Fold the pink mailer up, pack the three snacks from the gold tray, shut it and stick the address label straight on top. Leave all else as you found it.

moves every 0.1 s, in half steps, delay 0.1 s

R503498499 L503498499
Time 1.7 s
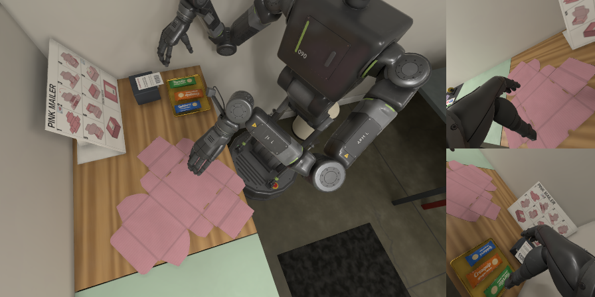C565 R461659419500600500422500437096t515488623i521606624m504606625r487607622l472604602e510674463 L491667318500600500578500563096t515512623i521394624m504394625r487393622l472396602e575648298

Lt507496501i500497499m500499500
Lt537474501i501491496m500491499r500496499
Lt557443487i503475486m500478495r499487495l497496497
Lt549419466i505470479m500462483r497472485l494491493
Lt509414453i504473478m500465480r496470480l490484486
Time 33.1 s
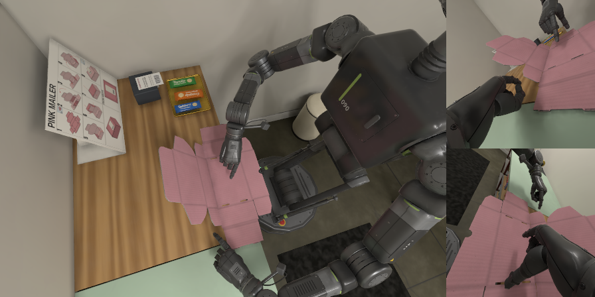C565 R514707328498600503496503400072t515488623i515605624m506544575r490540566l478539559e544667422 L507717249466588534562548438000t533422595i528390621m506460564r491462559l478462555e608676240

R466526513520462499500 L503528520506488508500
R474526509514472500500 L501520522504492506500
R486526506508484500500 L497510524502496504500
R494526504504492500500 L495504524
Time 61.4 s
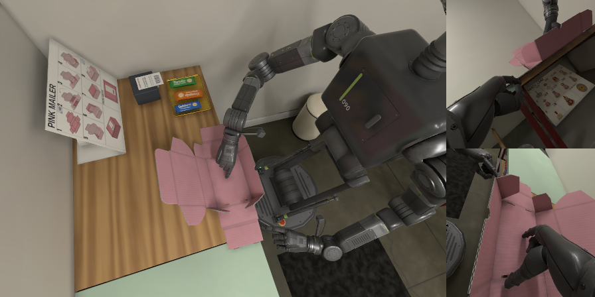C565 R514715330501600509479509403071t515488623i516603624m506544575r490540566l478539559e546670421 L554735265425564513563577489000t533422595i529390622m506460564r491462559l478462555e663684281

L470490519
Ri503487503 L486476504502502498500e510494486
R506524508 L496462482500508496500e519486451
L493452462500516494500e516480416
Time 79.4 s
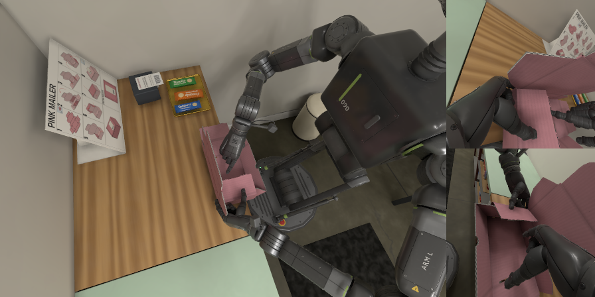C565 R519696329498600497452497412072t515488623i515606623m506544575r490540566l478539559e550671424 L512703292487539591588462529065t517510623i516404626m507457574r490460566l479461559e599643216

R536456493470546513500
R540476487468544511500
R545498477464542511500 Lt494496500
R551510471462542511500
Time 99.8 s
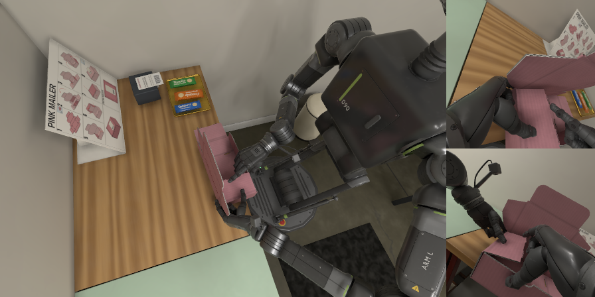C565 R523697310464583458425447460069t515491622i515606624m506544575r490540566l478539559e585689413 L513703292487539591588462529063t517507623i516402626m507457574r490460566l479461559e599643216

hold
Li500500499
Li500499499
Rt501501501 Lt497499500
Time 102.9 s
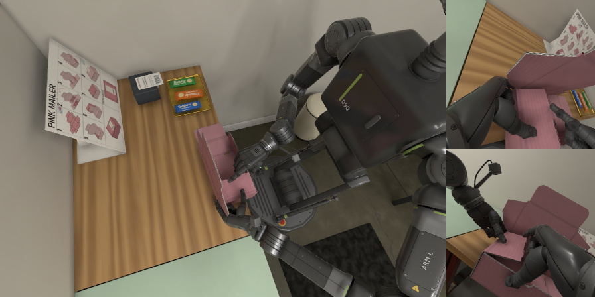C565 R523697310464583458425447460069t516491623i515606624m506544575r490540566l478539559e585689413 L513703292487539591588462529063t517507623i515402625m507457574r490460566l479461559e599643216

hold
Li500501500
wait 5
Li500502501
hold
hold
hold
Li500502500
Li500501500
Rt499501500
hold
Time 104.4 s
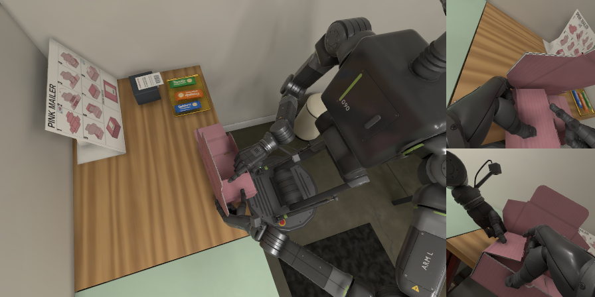C565 R523697310464583458425447460069t516491623i515606624m506544575r490540566l478539559e585689413 L513703292487539591588462529063t517507623i515401626m507457574r490460566l479461559e599643216

hold
Lt495498500
Rt500501500
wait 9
Li501500500
hold
Li500501500
Li500501500
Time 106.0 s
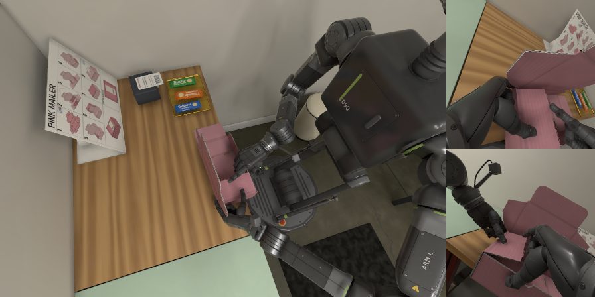C565 R523697310464583458425447460069t515491622i515606624m506544575r490540566l478539559e585689412 L513703292487539591588462529064t517507623i516400625m507457574r490460566l479461559e599643216

Lt494498500
hold
Li499502500
hold
Li499503501
Lt495497500
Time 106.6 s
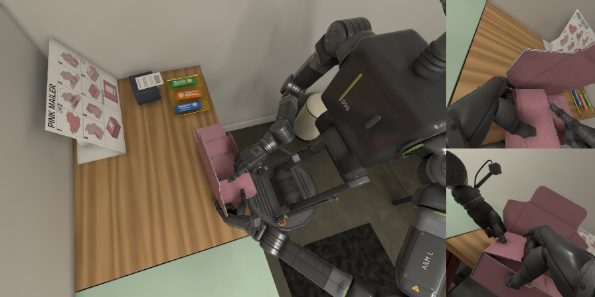C565 R523697310464583458425447460069t515491622i515606624m506544575r490540566l478539559e585689413 L513703292487539591588462529064t516507623i515401625m507457574r490460566l479461559e599643216

Li500504501
hold
Li500504501
Li500504501
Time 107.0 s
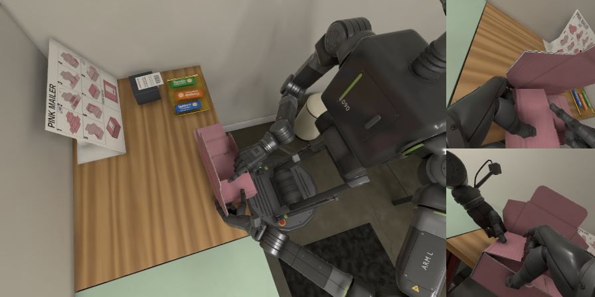C565 R523697310464583458425447460069t515491622i515606624m506544575r490540566l478539559e585689413 L513703292487539591588462529063t516507623i515401625m507457574r490460566l479461559e599643216

Lt494500499
Lt494497500
Lt495498500
Lt495499500
hold
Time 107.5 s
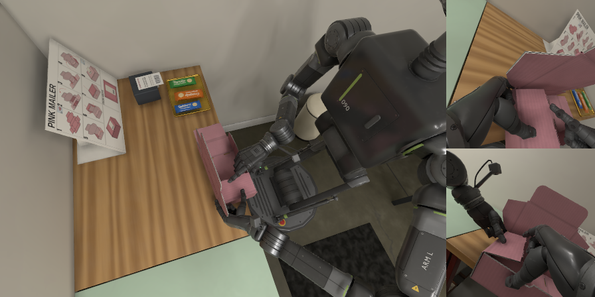C565 R523697310464583458425447460069t515491622i515606624m506544575r490540566l478539559e585689413 L512703292487539591588462529064t516508623i515402626m507457574r490460566l479461559e599643216

Lt494498500
hold
hold
Lt495497500
hold
Rt501501500
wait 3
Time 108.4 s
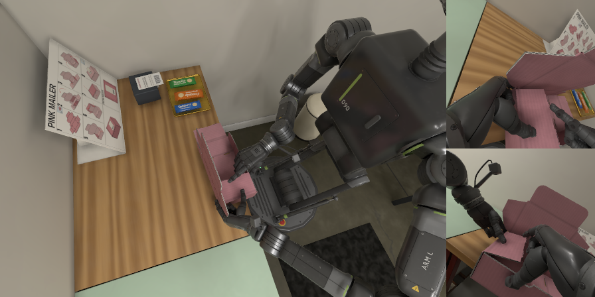C565 R523697310464583458425447460069t516491622i515606624m506544575r490540566l478539559e585689413 L512703292487539591588462529063t516507623i515402626m507457574r490460566l479461559e599643216

Li500503501
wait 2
Li500502500
Li500501500
hold
Li500502501
hold
Li500501500
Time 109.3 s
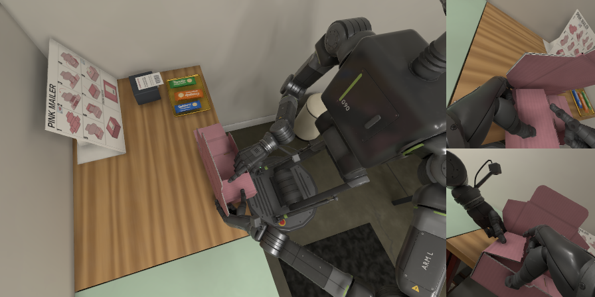C565 R523697310464583458425447460069t516491622i515606624m506544575r490540566l478539559e585689413 L513703292487539591588462529063t516507623i515401626m507457574r490460566l479461559e599643216

Li501500500
Li500499499
Li500497499
Li500496498
Li500495498
Li500495498
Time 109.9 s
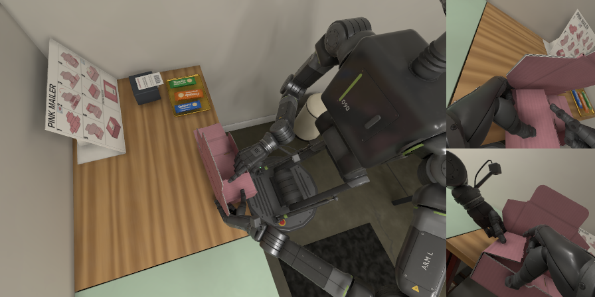C565 R523697310464583458425447460069t516491622i515606624m506544575r490540566l478539559e585689413 L512703292487539591588462529064t516507623i516400626m507457574r490460566l479461559e599643216

Li500494498
Li499494497
Li499494497
hold
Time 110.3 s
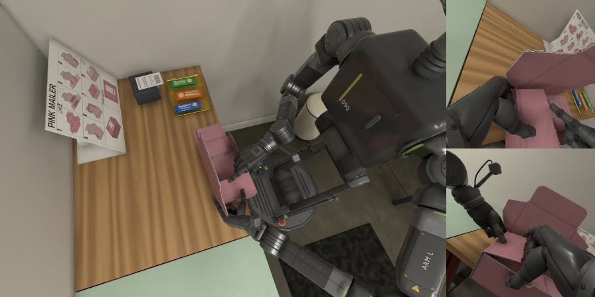C565 R523697310464583458425447460069t516491622i515606624m506544575r490540566l478539559e585689413 L513703292487539591588462529066t516507623i515396624m507457574r490460566l479461559e599643216

Lt496498500i500495498
Li500495498
Li500495498
Lt496501499
Lt496498500
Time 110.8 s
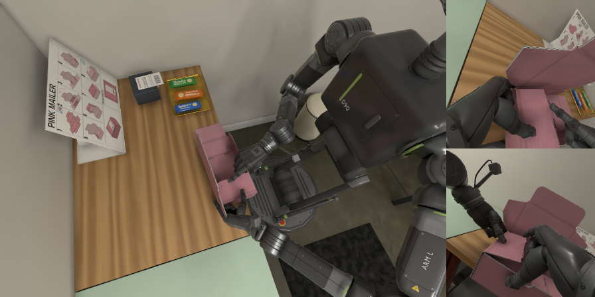C565 R523697310464583458425447460069t516491622i515606624m506544575r490540566l478539559e585689413 L513703292487539591588462529067t516507623i515393623m507457574r490460566l479461559e599643216

Lt495498500
Lt495500499i500498499
hold
Li500499499
Lt495499500
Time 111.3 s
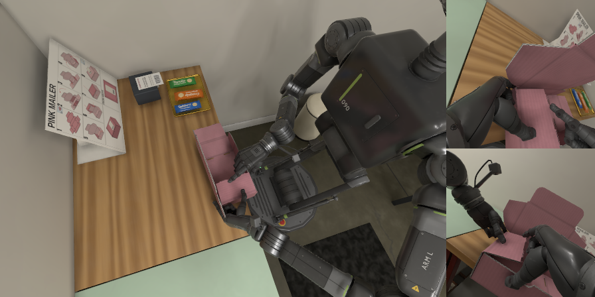C565 R523697310464583458425447460069t516491622i515606624m506544575r490540566l478539559e585689413 L512703292487539591588462529069t516509622i515394623m507457574r490460566l479461559e599643216

Rt500501500
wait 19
Li499498499
hold
hold
hold
hold
Li500497499
hold
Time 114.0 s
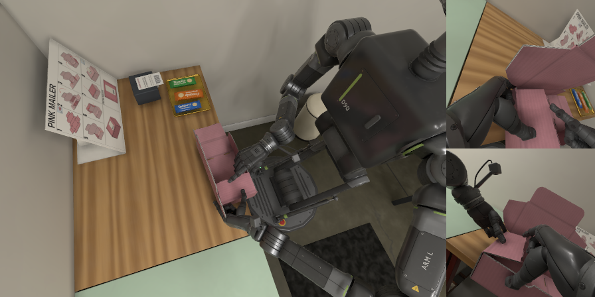C565 R523697310464583458425447460069t516491622i515606624m506544575r490540566l478539559e585689413 L512703292487539591588462529068t516509623i515394624m507457574r490460566l479461559e599643216

hold
Li501500500
Rt499501500 Li501502500
Li500502501
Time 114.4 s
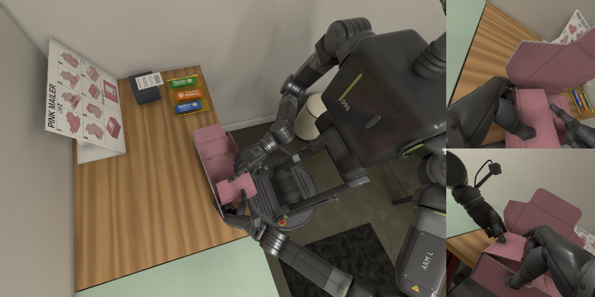C565 R523697310464583458425447460069t516491622i515606624m506544575r490540566l478539559e585689413 L513703292487539591588462529069t516508623i515392623m507457574r490460566l479461559e599643216

hold
hold
Li500502501
hold
hold
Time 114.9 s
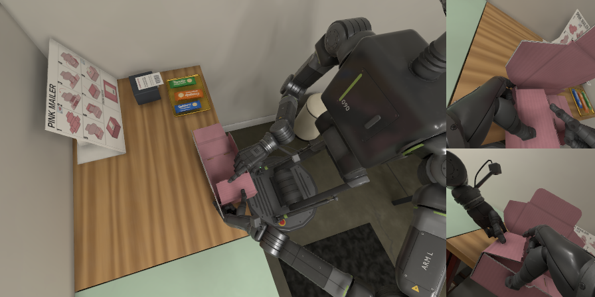C565 R523697310464583458425447460070t516490622i515606624m506544575r490540566l478539559e585689412 L512703292487539591588462529068t516509623i515395624m507457574r490460566l479461559e599643216

Li500503501
hold
hold
hold
Rt500501501
hold
hold
Rt500502500
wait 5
Li500501500
hold
hold
Li500501500
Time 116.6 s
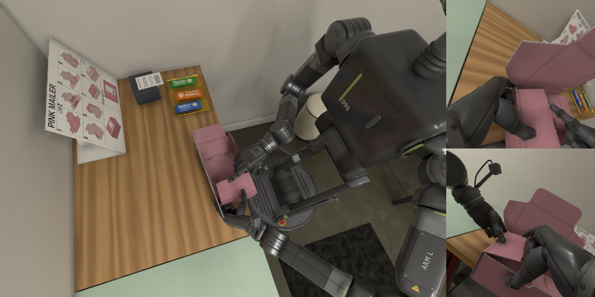C565 R523697310464583458425447460069t516491622i515606624m506544575r490540566l478539559e585689413 L513703292487539591588462529067t516508623i515396624m507457574r490460566l479461559e599643216

Li500502500
Li500503501
Li500503501
Li500505501
Li500506502
Li500506502
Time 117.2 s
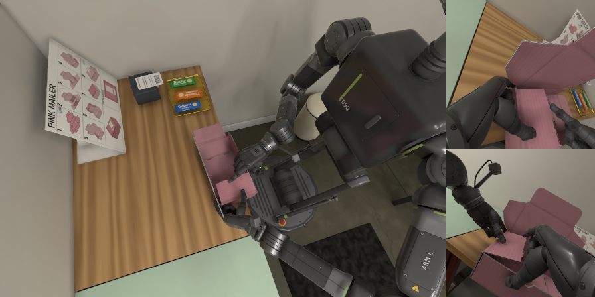C565 R523697310464583458425447460069t516491622i515606624m506544575r490540566l478539559e585689412 L512703292487539591588462529066t516509623i515399625m507457574r490460566l479461559e599643216

Li500507502
hold
Li500505501
Lt494498500
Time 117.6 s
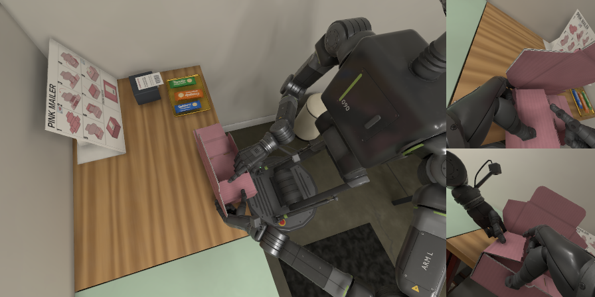C565 R523697310464583458425447460069t516491622i515606624m506544575r490540566l478539559e585689413 L512703292487539591588462529065t515509623i515402626m507457574r490460566l479461559e599643216

hold
hold
Li501505501
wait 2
Li500504501
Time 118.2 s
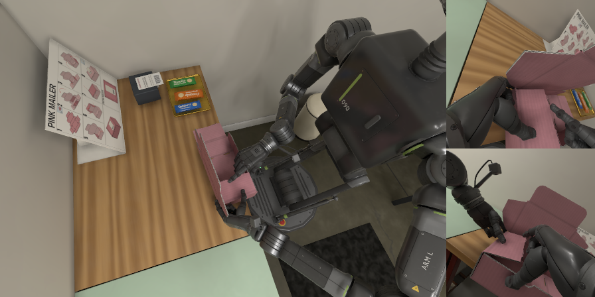C565 R523697310464583458425447460069t516491622i515606624m506544575r490540566l478539559e585689413 L512703292487539591588462529064t516509623i516403626m507457574r490460566l479461559e599643216

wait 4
Lt495498500
hold
hold
Li500503500
hold
hold
Li500503501
hold
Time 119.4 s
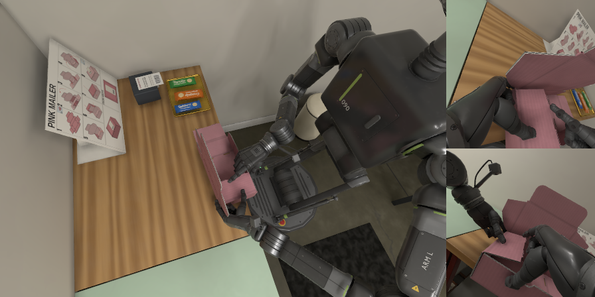C565 R523697310464583458425447460069t516491622i515606624m506544575r490540566l478539559e585689413 L512703292487539591588462529064t516508623i515403626m507457574r490460566l479461559e599643216

Li500504501
hold
hold
hold
Rt500501500
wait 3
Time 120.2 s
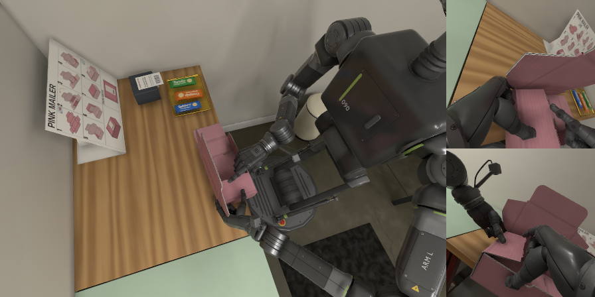C565 R523697310464583458425447460069t516491622i515606624m506544575r490540566l478539559e585689413 L512703292487539591588462529064t516509623i516403626m507457574r490460566l479461559e599643216

Li501503501
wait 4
Li500503500
Li500502500
Li500503501
hold
Li499503501
Li499501500
Li499500499
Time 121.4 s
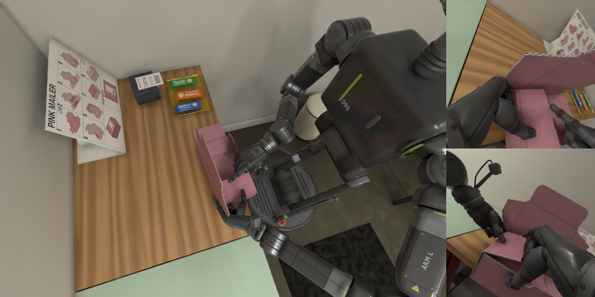C565 R523697310464583458425447460069t516491622i515606624m506544575r490540566l478539559e585689413 L512703292487539591588462529064t515509623i515403626m507457574r490460566l479461559e599643216

Li500499499
hold
Lt495499500i500499500
hold
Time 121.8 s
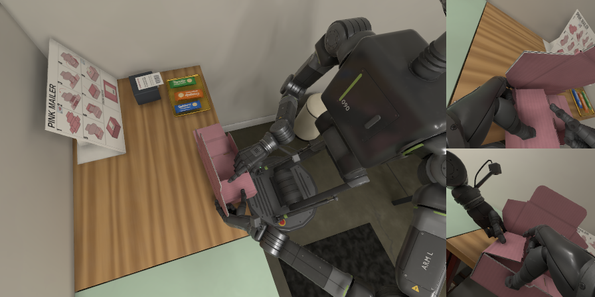C565 R523697310464583458425447460069t516491622i515606624m506544575r490540566l478539559e585689413 L512703292487539591588462529064t515508623i515401625m507457574r490460566l479461559e599643216

Li499501500
hold
Li500503500
Lt496498500i500503501
Li500503501
Li500504501
Li500505501
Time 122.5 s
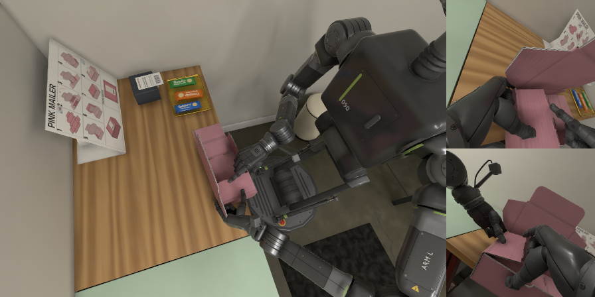C565 R523697310464583458425447460069t516491622i515606624m506544575r490540566l478539559e585689412 L512703292487539591588462529064t515508623i515401625m507457574r490460566l479461559e599643216

hold
Li500505501
Rt501501500
Li500505501
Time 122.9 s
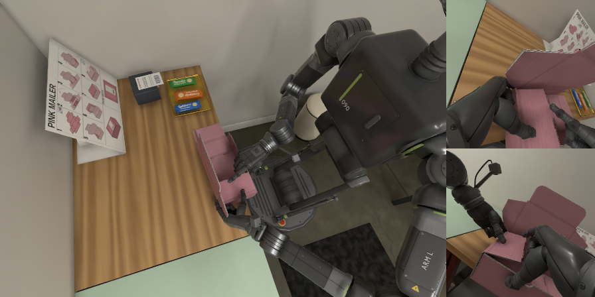C565 R523697310464583458425447460069t516491622i515606624m506544575r490540566l478539559e585689412 L512703292487539591588462529064t515508623i515403626m507457574r490460566l479461559e599643216

hold
Rt500501501 Li500505501
hold
hold
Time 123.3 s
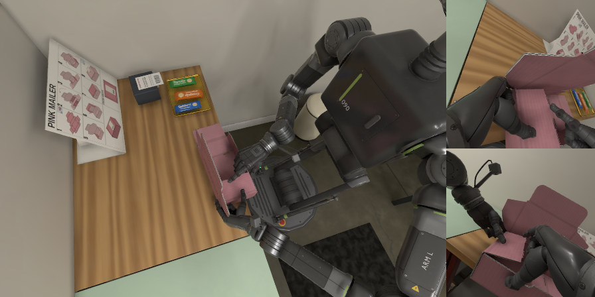C565 R523697310464583458425447460070t516490622i515606624m506544575r490540566l478539559e585689413 L512703292487539591588462529063t516508623i515404626m507457574r490460566l479461559e599643216

hold
hold
hold
hold
hold
hold
Rt500501500
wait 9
Li501503501
hold
hold
hold
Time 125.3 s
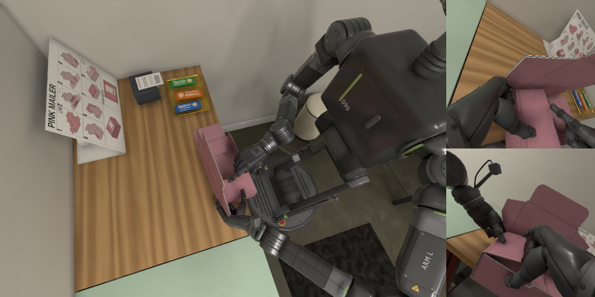C565 R523697310464583458425447460069t516491623i515606624m506544575r490540566l478539559e585689413 L513703292487539591588462529063t516508623i516403626m507457574r490460566l479461559e599643216

Li500502500
hold
Lt495498500i500501500
hold
Li499501500
Li499502500
Lt495498500
hold
Rt499501500 Li500502501
R498500502502498498500 Lt495498500i500503501
R492504500510490488500
R488506500517482480500 Lt495497500
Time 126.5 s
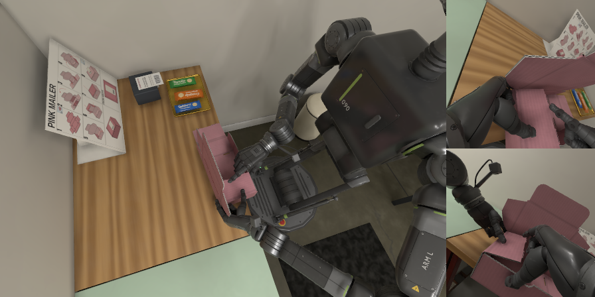C565 R523697310468586460424451456069t516491622i515606624m506544575r490540566l478539559e582688413 L513703292487539591588462529063t515507623i515403626m507457574r490460566l479461559e599643216

R484508502521478475500
R486510502517480472500 Li500502500
R488514502507488468500 L502504502498498500500
R492514504499498464500 L504502506500496498500
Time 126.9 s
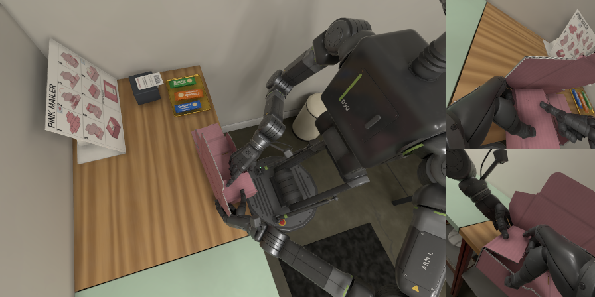C565 R521700310494594466422474442069t517491622i515606624m506544575r490540566l478539559e566684413 L512703292486539591587461530061t514506623i516403626m507457574r490460566l479461559e600644216

R494516504497502462500 L506500510504488494500t497498501
R498514502497504462500 L506500512506482492500t498502500
R502512498497504462500 L502502508504484494500t502505500
R506510496497504460500 L500504504t503506499i499504501
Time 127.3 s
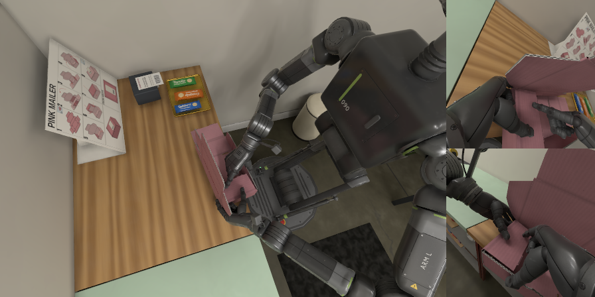C565 R522703310519591464417495445069t515491622i515607623m506544575r490540566l478539559e562683412 L513703293479538590582457537065t512509624i516403626m507457574r490460566l479461559e606652219

R508506494499504460500 L496504502t503504499i499505501
R510504494501504462500i501498501
R508504492503504462500t500500501 L496500500
R504502490503506462500t500497501i501495502 Lm499500501
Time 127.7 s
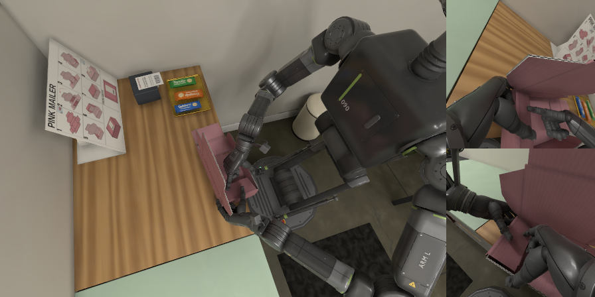C565 R524704309539584463416516448070t515491623i515609622m506544575r490540566l478539559e559682408 L512704293479538590582457537065t514512623i515406626m507457574r490460566l479461559e606653219

R504502490503506462500t500497500i501495502 L496498502
R502502488505506462500t500498500i501495502 L496498502i500491498
R496504482505502466500t500499500 Li500488497m500499501
R487504476505500472500t500499500i501496501 L498498502
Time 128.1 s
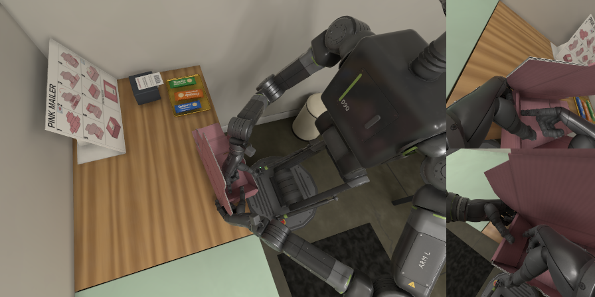C565 R525704306558572463421539452072t515488623i515605624m506544575r490540566l478539559e555681401 L512704293479538590582457538069t515512623i515399625m506457574r490460566l479461559e605653219

R483502474505500480500 L498498502i500495499
R483500474506500488500e471484467 L498498504
R489496476502500498500e476486483 L498498508
R497494478498498508500i502504500e486490492 L498498512500500500500
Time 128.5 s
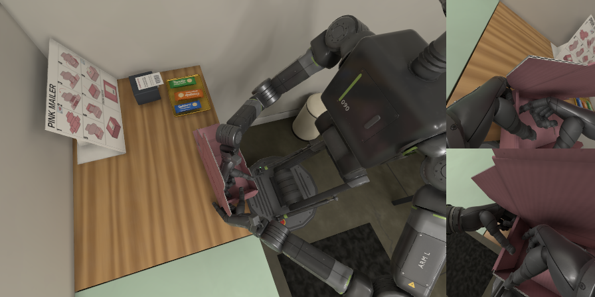C565 R521704301565568465425548455067t515488623i512595626m506544575r490540566l478539559e550678395 L511704292478538590582457538072t515512623i515394624m506456573r490460566l479461559e605652219

R505490478494496516500i503507499e498498498 L498498518
R511488478490492518500i504510498 L499500522500500504500
R514494484i505513496 L499510522496500514500m501501502
R510498488i506512496 L501518522493502522500m501501504
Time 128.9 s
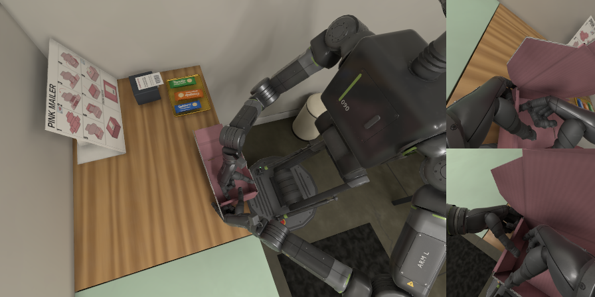C565 R522704298559573465422541452069t515488623i511600625m506544575r490540566l478539559e549678395 L510705293476539589583461539072t515512623i515394624m506456571r490460566l479461559e606655221

R506502492i507508498 L502522518493502520500m500501505
Ri508505500 L502520516496500516500
R502504494i508503501 L502524516496500512500
R502504492i509501501 L502526516496500510500m500500506
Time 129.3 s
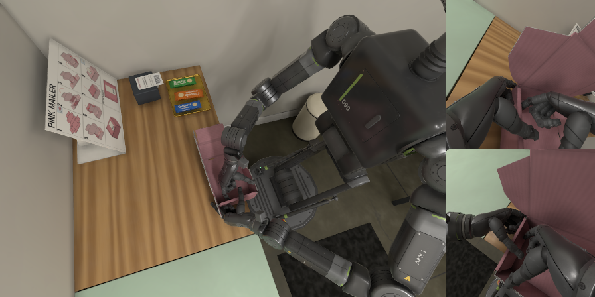C565 R522704298558573464421539452070t515488623i511600624m506544575r490540566l478539559e550678395 L510707293471539587587473541073t522514622i515394624m506457571r490460566l479461559e610661224

R504504492i509501501
Ri510501501 Lt487497501m500500507
Ri510500501 Lt485496501
Ri511500501 Lt483494501m499499508
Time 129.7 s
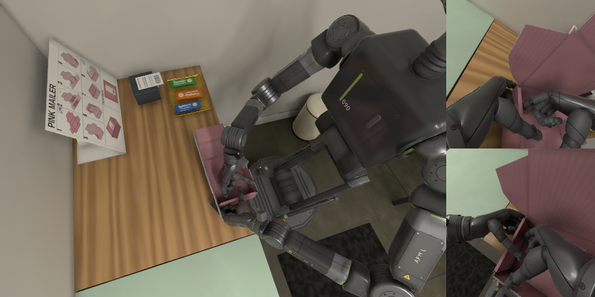C565 R522704299558573464421539453069t515488623i513599625m506544575r490540566l478539559e550678395 L510707293471539587588475541076t524517621i515394624m507458572r490460566l479461559e611661224

Lt482492501
Ri511499501 Lt482491501
L502522518500502504500t481491501m500498509
Ri510498501 Lt479490500
Ri510498502 Lt482490501m500497509
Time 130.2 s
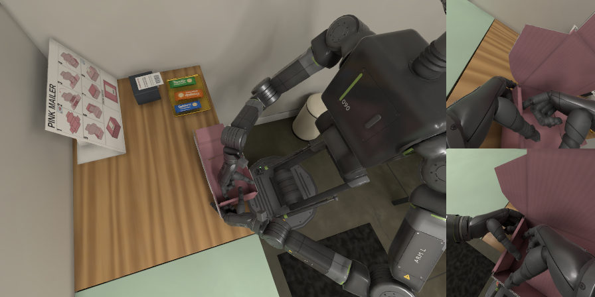C565 R521704299557574464421539453069t515488623i515598625m506544575r490540566l478539559e550678395 L510707293470539587587474541074t520515622i515394624m506458572r490460566l479461559e611661224

Ri510497502 Lm500497510
Ri510498501
Ri510500500 Lt484491500
Ri510501500 Lt485492500
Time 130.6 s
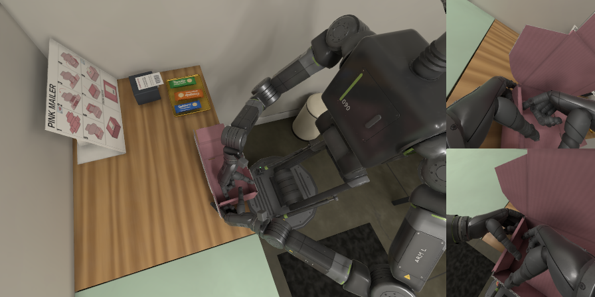C565 R521704299557574464421539454069t515488623i515599625m506544575r490540566l478539559e550678395 L510707293470540587587475542073t520513622i515394624m507457573r490460566l479461559e611662224

Ri510499501 Lt486493500m499497510
Ri510498501 Lt489494500
Ri510497502 Lt490493501
Lt492494501
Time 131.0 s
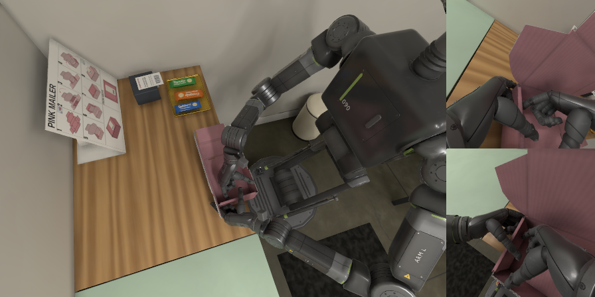C565 R522704299557574464421539454069t515488623i515598626m506544575r490540566l478539559e550678395 L510707293470540587587475542073t520514622i515394624m506457573r490460566l479461559e612662224

Ri510499501 Lt492494501
Ri511501500 Lt492494501m499498510
Ri511502499
Ri511503499 Lm500498510
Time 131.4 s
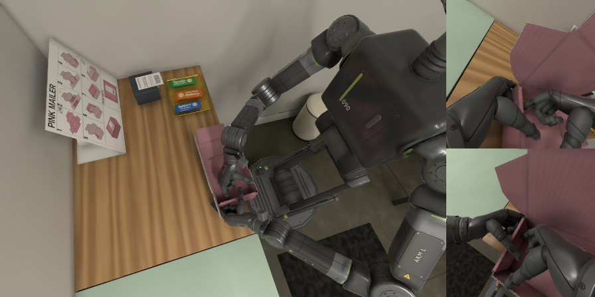C565 R521704299557574464421539454069t515488623i515599625m506544575r490540566l478539559e550678395 L510708293470540587588475542074t523514622i515394624m505457574r490460566l479461559e612662224

Ri510500501
Ri510499502 Lm500498509
Ri510498502
Ri511501500
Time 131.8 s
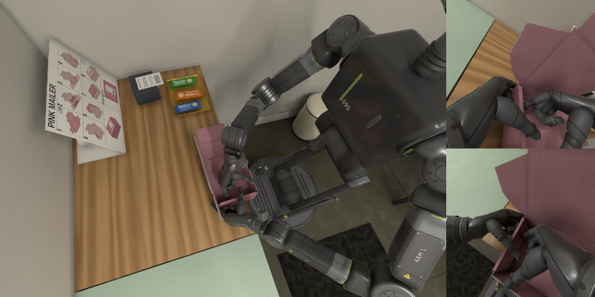C565 R522704299558574464421539454069t515488623i515598626m506544575r490540566l478539559e550678395 L510708293470540587588475542074t523514622i515394624m506457574r490460566l479461559e612662224

Ri511502499
Ri511504499
Ri511506498 Lm500499508
Ri511508498
Ri511509497
Ri511510497
Ri511511496 Lm500499508
Ri511512496
Ri512513496
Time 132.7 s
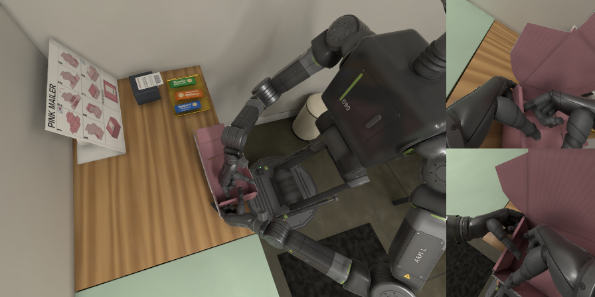C565 R522704299558573464421540454069t515488623i515599626m506544575r490540566l478539559e550678395 L510708293470540587588475542074t523514622i515394624m506457574r490460566l479461559e611662224

Ri512514495
Ri512514495
Ri512515494 Lm500499507
Ri512515494
Ri512516494
Ri512517493 Lm500500507
Ri512517493
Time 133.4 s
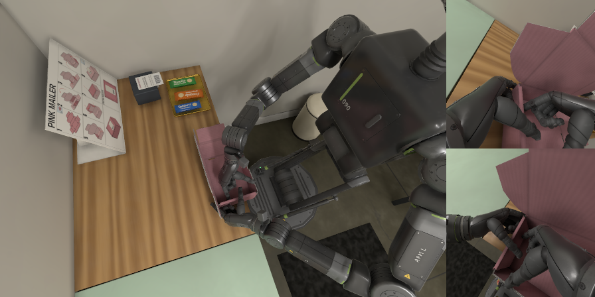C565 R522704299558573464421540453070t515488623i515602625m506544575r490540566l478539559e550678395 L510708293470540587588475541074t523514622i515394624m506457574r490460566l479461559e611662224

Ri512518493
hold
Ri513517493
hold
